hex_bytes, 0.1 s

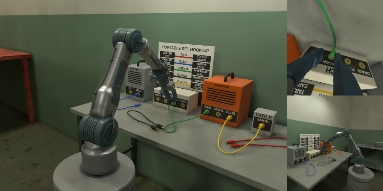R 180 456 1443, 31 86 40, -79 0 62, 33. Base. Camera 1405, 1 29 96, 100 -2 0

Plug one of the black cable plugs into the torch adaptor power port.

85F7E57858687FD8BFA0C800800800
